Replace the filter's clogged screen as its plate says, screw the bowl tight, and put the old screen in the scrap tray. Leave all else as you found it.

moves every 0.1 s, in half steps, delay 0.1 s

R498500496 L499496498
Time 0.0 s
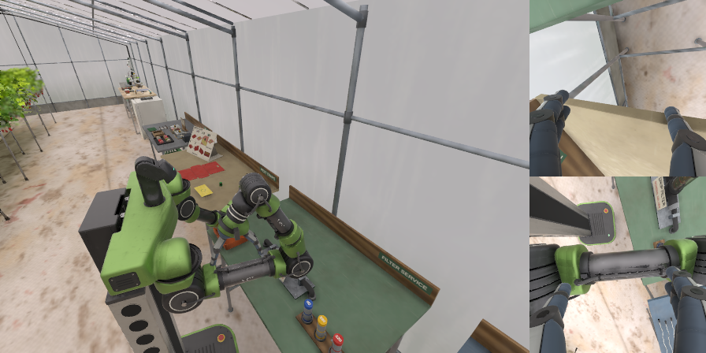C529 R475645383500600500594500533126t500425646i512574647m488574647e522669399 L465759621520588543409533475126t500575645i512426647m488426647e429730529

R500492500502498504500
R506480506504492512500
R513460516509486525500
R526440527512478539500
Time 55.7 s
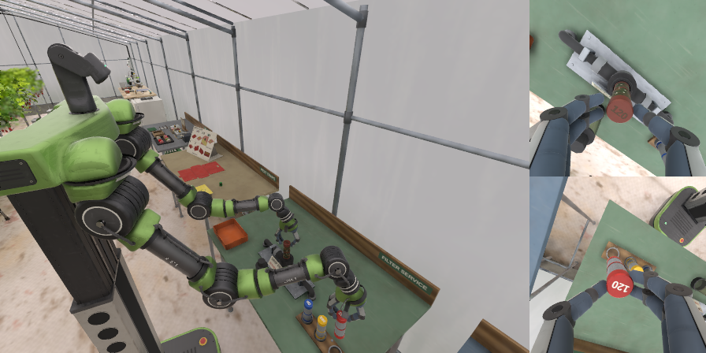C529 R560701367494600503409493541026t500479644i512523646m488522646e462661368 L522719470493600503591507459038t500529645i512474647m488474647e423660471

Lt500501500i500505500m500505500
Li500505500m500505500
R496496502 Li500505500m500505500
Li500505500m500505500
Li500505500m500505500
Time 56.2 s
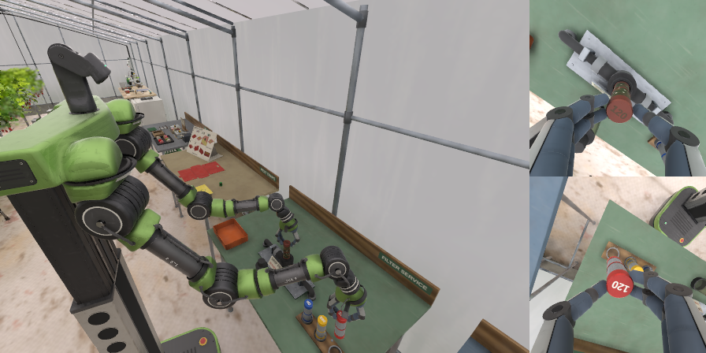C529 R560701367493600503409493541026t500479644i512523646m488522646e462661368 L522719470493600503591507459032t500530645i512481647m488480647e423660471

Li500506500m500500499
Lt500492498i500506498m500506498
Lt500477492i500516493m500517493
Lt500466486i500524488m500526489
L498494501t500468486i500524488
L496490502t500468486i500525488m500526488
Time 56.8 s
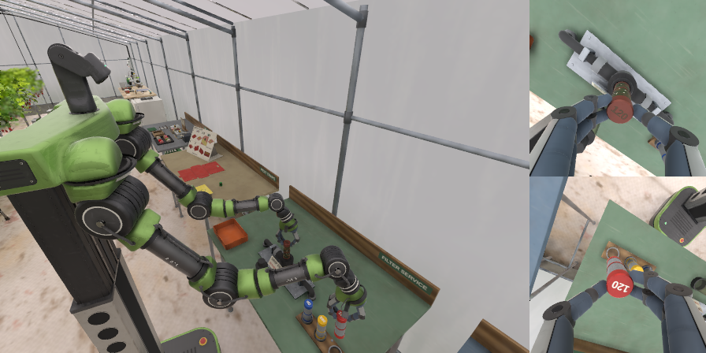C529 R560701367493600503409493541026t500479644i512523646m488522646e462661368 L522719470493600503591507459026t500526644i512484646m488483646e423660471

L496482502i500526488
L496472502t500465483i500528485m500529486
R492496506500498500500 L498458501i500529485
R489496517500496500500 L497448499
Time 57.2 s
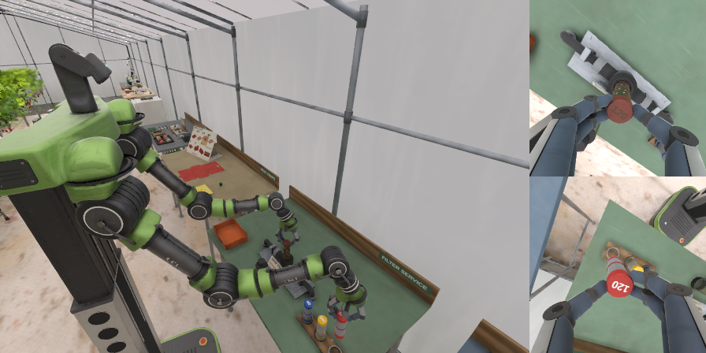C529 R560701367493600503409493541026t500479644i512523646m488522646e462661368 L522717470493600503591507459025t500526644i512484646m488483646e423661471

R482496539500492500500 L496434500
R474498566500486500500 L492432502
R465498593500482500500 L483440511500496500500
R457500615500478500500 L470448525500492500500
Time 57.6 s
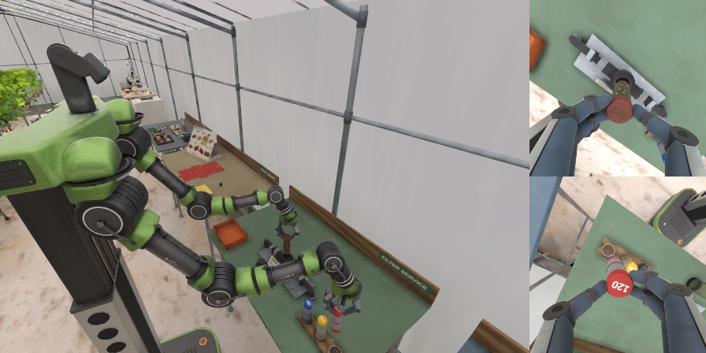C529 R558701374493600503407493537026t500479644i512523646m488522646e461662370 L522707470494600503591507459025t500526644i512484646m488483646e423660471

R452498627499474503500 L449464540499486503500
R448498634499472503500 L426478557499482503500
R448496634499472503500 L406492570498478501500
R448496634501474502500t500523491i500476491m500478491 L395504580500474500500
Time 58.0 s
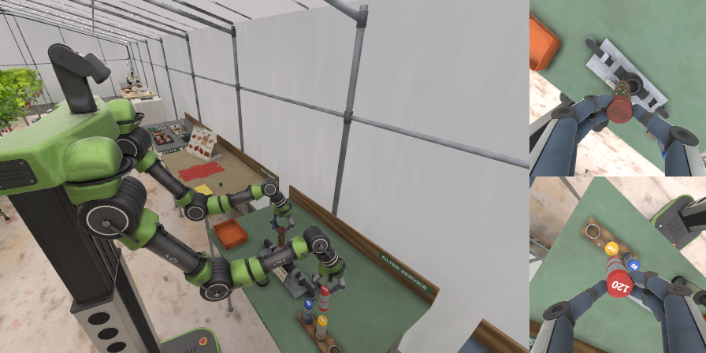C529 R551701395492600501403492523026t500479644i512523646m488522646e456664377 L514701477493600502594507466025t500526644i512484646m488483646e419663473

R448498634501474502500 L390508583500472500500
R448498634501472502500 L390510583501472502500
R450498633501472502500 L390510583501472502500
R450498633501472502500 L390510583501474502500
